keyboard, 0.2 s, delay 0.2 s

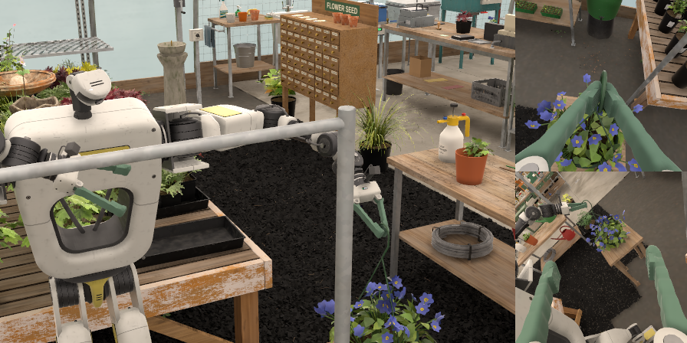R -342 627 1604, 86 45 24, 4 41 -91, 124. L 340 872 1854, 32 57 -75, -92 0 -40, 0. Camera 2035, -1 34 94, 100 2 0

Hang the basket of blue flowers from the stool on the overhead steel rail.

L> r6
